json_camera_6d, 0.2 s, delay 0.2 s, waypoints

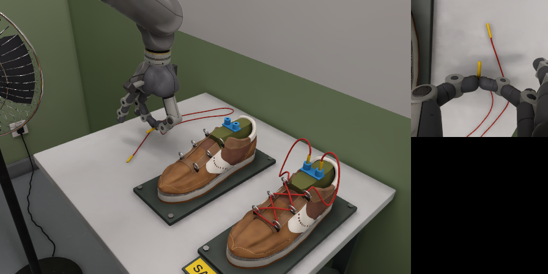R -129 -28 925, -10 84 53, -78 -39 48, 0, tips 0 -13 158, 30 96 176, 0 9 161, -30 96 176. Camera 551, 3 -84 -54
{"arm": {"position": [-0.129, -0.028, 0.925], "rotation": [-0.612, 0.368, -0.700, -0.784, -0.395, 0.479], "gripper": 0.000, "thumb": [0.000, -0.013, 0.158], "index": [0.030, 0.096, 0.176], "middle": [0.000, 0.009, 0.161], "ring": [-0.030, 0.096, 0.176]}}

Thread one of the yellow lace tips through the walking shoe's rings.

{"arm": {"position": [-0.130, -0.039, 0.897], "rotation": [-0.915, 0.145, -0.375, -0.388, -0.568, 0.726], "gripper": 0.000, "thumb": [0.000, -0.001, 0.151], "index": [0.030, 0.096, 0.176], "middle": [0.000, -0.009, 0.148], "ring": [-0.030, 0.096, 0.176]}}
